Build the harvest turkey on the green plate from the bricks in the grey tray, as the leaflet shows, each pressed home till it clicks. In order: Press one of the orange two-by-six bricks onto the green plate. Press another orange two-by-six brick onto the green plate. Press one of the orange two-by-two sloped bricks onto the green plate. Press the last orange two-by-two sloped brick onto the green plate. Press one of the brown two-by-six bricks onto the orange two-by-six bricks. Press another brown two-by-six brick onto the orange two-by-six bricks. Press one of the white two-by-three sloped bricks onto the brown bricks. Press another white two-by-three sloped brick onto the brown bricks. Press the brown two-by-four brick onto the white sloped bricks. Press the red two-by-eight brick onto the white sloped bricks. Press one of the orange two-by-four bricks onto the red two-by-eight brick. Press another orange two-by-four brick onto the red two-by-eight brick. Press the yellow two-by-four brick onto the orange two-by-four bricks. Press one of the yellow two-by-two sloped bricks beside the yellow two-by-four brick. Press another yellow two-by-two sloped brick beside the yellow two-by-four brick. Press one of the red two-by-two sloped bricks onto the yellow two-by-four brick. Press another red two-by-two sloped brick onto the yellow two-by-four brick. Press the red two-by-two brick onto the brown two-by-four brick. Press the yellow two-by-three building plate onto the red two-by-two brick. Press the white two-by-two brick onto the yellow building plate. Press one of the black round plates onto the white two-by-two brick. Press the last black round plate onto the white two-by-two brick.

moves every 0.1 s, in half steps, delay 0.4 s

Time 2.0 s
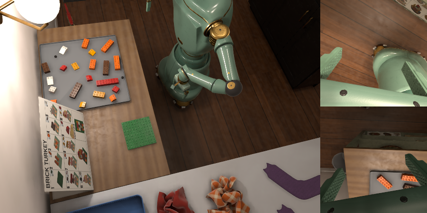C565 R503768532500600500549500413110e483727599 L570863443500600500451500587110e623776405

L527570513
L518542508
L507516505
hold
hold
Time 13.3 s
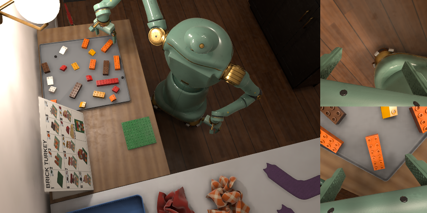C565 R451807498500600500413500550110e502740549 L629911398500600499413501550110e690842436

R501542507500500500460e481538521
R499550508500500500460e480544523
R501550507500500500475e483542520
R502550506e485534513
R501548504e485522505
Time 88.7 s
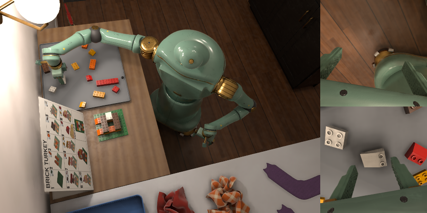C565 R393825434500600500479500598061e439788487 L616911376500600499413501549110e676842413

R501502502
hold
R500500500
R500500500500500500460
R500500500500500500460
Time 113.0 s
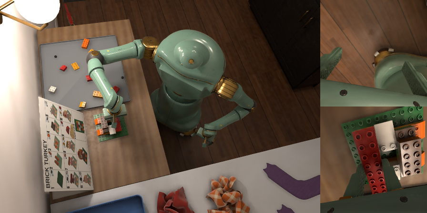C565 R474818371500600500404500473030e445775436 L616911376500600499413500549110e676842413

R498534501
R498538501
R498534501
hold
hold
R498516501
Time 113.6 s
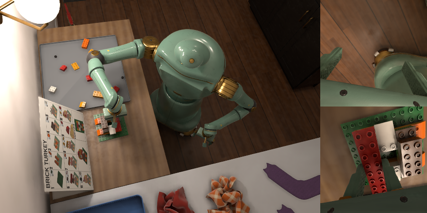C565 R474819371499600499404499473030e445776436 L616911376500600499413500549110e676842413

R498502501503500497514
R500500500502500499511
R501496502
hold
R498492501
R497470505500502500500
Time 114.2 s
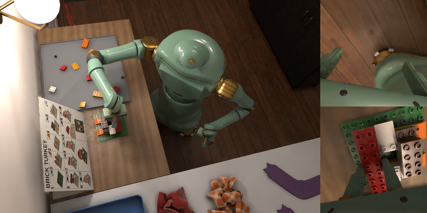C565 R474820371500600500404500472044e445776436 L616912376500600499413501549110e676842413

R494448518500504500500
R479456550500506500500
R463480582500508500503
R457498598502510499500
R457506600502510499500
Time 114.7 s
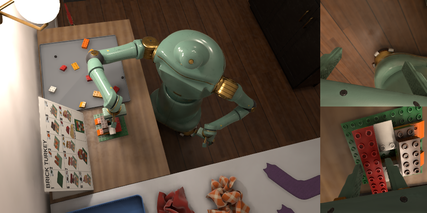C565 R473815372500600500404500474041e445772438 L616911375500600499413501549110e676842413

R457510600503510500500
R457510600501510502500
R456508599501510502500
R456508599502510499505
R457510600502508499500
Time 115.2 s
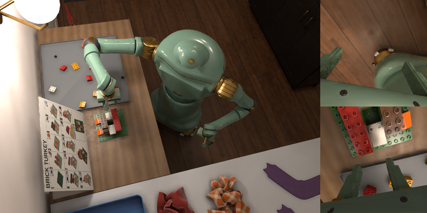C565 R463811395500600500402500482044e438774464 L616911376500600499413500549110e676842413

R457510600503508500497
R457510600503510500500
R456510599501510502500
R456510599501510502500
R457510600502510499500
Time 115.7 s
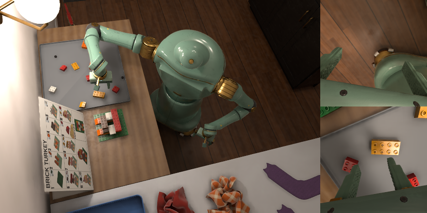C565 R451814422500600499400500490049e440781493 L616911376500600499413500549110e676842413

R457510600502510499500e555514579
R459512596501510502500e560494575
R466518580501508502500e552492561
R475524556503506500500e538498541
R486516530
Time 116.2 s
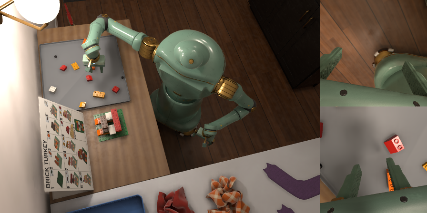C565 R439817449501600499400501500046e453789517 L616911376500600499413500549110e676842413

R496504511501502502500
R498500501
hold
R500502500
R499510498
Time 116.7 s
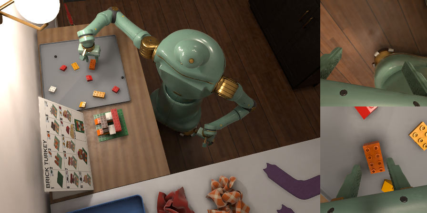C565 R433821465501600500400501506046e461788527 L616911376500600499413501549110e676842413

R497522497
R499530498
R502532499
R502522499
R500510500
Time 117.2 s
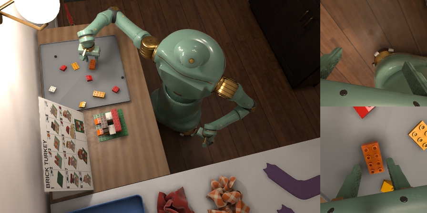C565 R432823465500600500400500506046e461789527 L616911376500600499413501549110e676842413

hold
hold
R501498502500500500460
R501500502500500500460
R500500500500500500462
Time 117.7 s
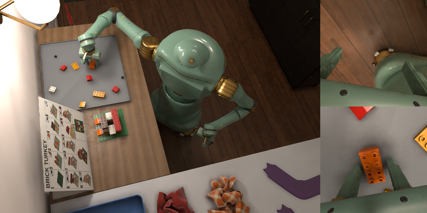C565 R432829464500600500400500506046e462790527 L616911376500600499413501549110e676842413

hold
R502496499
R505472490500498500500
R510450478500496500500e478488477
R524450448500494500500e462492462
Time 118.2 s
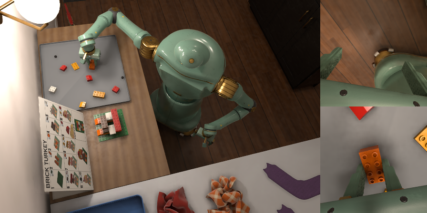C565 R432829464500600500400500506030e462790527 L616911376500600499413501549110e676842413

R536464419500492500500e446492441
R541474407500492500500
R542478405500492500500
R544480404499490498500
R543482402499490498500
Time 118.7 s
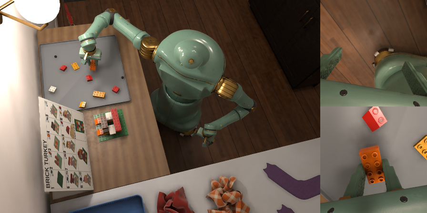C565 R437819453500600500400500502030e454788519 L616911376500600499413501549110e676842413

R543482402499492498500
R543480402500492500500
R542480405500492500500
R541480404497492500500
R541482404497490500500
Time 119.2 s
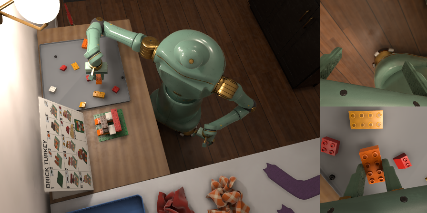C565 R448814426500600501400500493030e440783493 L616911376500600499413501549110e676842413

R543482402497490500500
R543482402498492501500
R541480404498492501500
R541480404497492500500
R541482404497492500500
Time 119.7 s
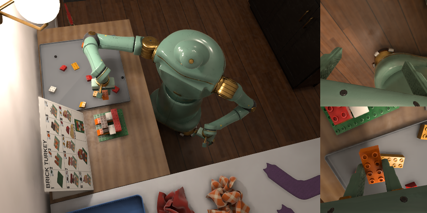C565 R460809400500600501401500485030e437778463 L616911376500600499413501549110e676842413

R541492404498490501500
R539504408498490501500
R528526434497494500500
R514542464497496500500
R504530486
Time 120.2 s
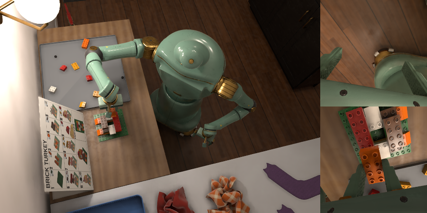C565 R472804373500600501403500477030e446772436 L616911376500600499413501549110e676842413

R500510497
R500500500500498500500
hold
hold
R500508503
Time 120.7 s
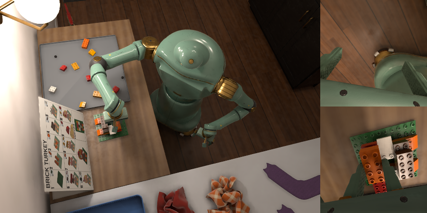C565 R476811363500600500404500473030e450775427 L616911376500600499413501549110e676842413

R501514504499500498500
R500512503
R500504500
hold
R503502500
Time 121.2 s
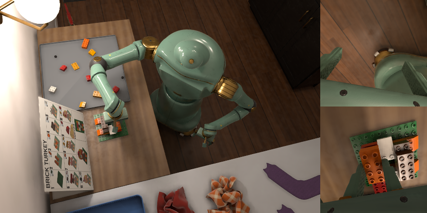C565 R476813363500600500404500472030e450777428 L616912376500600499413500549110e676842413

R503504503
R501504504
hold
R498506501
R499512498
R500518500
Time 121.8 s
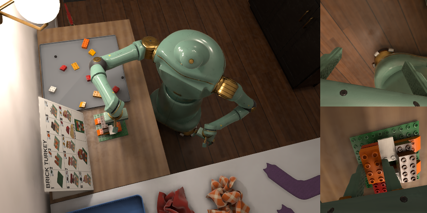C565 R476813364500600500404500472030e449777428 L616912376500600499413500549110e676842413

R498526501
R498532501
R498530501
hold
hold
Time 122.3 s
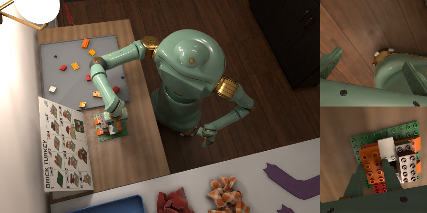C565 R476814364500600499404500472030e449778428 L616911376500600499413500549110e676842413

R497514500
R497502500503500500515
R498498501503500500511
hold
R501496502
R501494502
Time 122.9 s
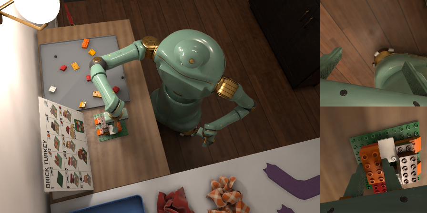C565 R476814364500600499404500472036e449778428 L616912376500600499413500549110e676842413

R498470507500502500500
R493448519
R479458552500506500500
R467482584500508500505
R460498598500508500500
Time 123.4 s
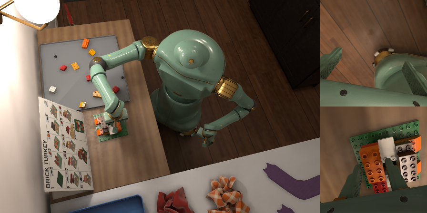C565 R476812364500600500404500473041e449776428 L616912376500600499413501549110e676842413

R460504601501510502500
R460508601503510500500
R460510601502508499500
R460510601502508499500
R460510601502510499500
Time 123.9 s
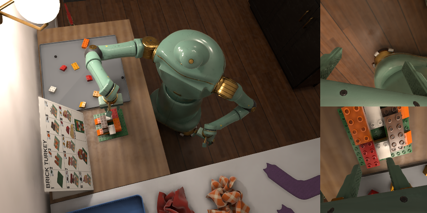C565 R467806385500600500402499480046e441774448 L616911376500600499413500549110e676842413

R460510601503510500500
R460510601503510500500
R460508601500510500500
R460508601500508500500
R460510601503508500500
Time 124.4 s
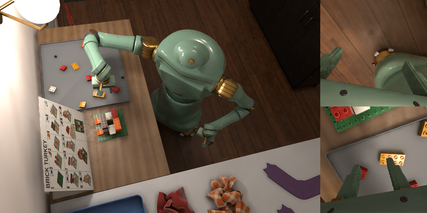C565 R456809412500600500401500488046e438778478 L616911376500600499413500549110e676842413

R460510601503510500500
R460510601501510502500
R460510601500508500500
R460510601502508499500e562496581
R458510602503510500500e569480580
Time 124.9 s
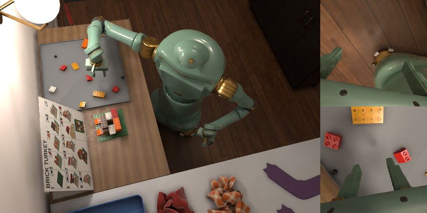C565 R445812440500600500400500497046e446785506 L616911376500600499413500549110e676842413

R458508602501510502500e567478566
R460508601501510502500e564486556
R459508599501510502500e556492544
R457510600501508502500e553492536
R458510602501508502500e547490530
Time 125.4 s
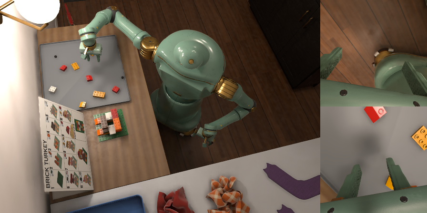C565 R434814467501600500400501506046e463784528 L616911376500600499413500549110e676842413

R462512596501510502500e538494523
R469520580501508502500e526502515
R476524558501506502500e516508510
R486516530
R496506511
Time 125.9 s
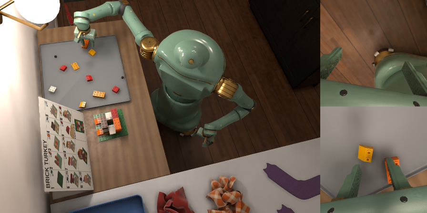C565 R423817494500600500401500515046e476782538 L616911376500600499413500549110e676842413

hold
hold
R491510502
R484524503
R489532502
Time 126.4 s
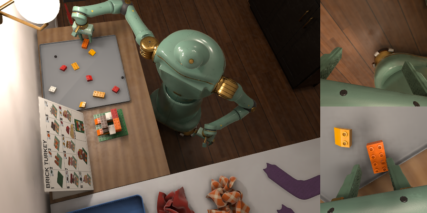C565 R420821502500600500402500517046e479784539 L616911376500600499413501549110e676842413

R496532501
R500520500
R500510500
hold
hold
R500498500500500500460
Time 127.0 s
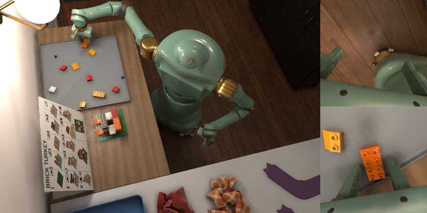C565 R417828503500600500402500517046e478786539 L616911376500600499413500549110e676842413

R500498500500500500460
R500500500500500500460
hold
hold
R501498502500500500460
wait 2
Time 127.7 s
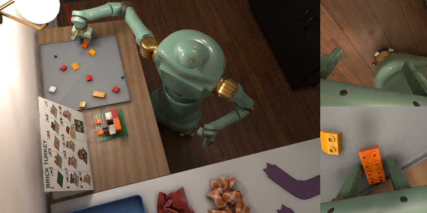C565 R417829502500600500402500517041e478787539 L616911376500600499413501549110e676842413

R502496499
R505474490500498500500
R510450478500496500500e489482494
R524452448500492500500e484488490
R534468420500490500500e473496484
R539480408499490498500
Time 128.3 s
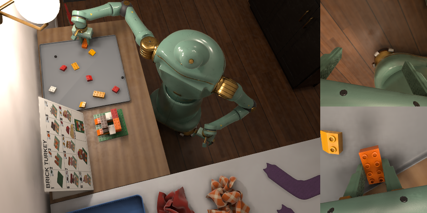C565 R418826502500600500401500517030e478785539 L616911376500600499413501549110e676842413

R542484405499492498500
R544486404499492498500
R542486405499490498500e449504459
R542486405499490498500e443510452
R544486404500490500500
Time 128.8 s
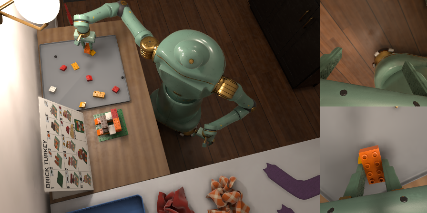C565 R426817481500600501400499509030e470784534 L616911376500600499413501549110e676842413

R544484404500490500500
R543486402499490498500
R541488404499490498500
R542486405499490498500
R544484404500490500500
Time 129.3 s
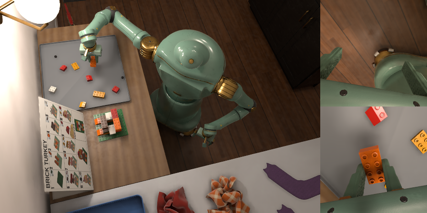C565 R438814455499600501400499500030e455784520 L616911376500600499413501549110e676842413

R543486402500490500500
R542486405499490498500
R542486405497490500500e478486395
R542486405498490501500e486478398
R542484405498490501500e495476396
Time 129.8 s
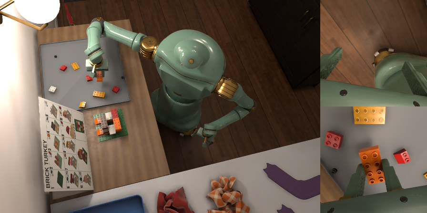C565 R450810428500600501400500490030e440784493 L616911376500600499413501549110e676842413

R541486404499490498500e503474400
R540486405499490498500
R541486407497490500500
R541490409498490501500
R534500423498492501500
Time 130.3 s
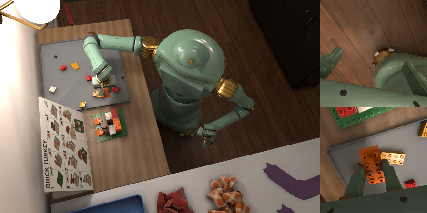C565 R461807402500600501402501481030e437778464 L616911376500600499413501549110e676842413

R524510442497494500500
R512510471
hold
hold
hold
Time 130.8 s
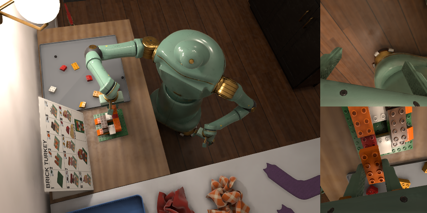C565 R471806380500600501404500473030e443775441 L616912376500600499413501549110e676842413

R500506503
R498514504
R498522504
R501526502
R500522500
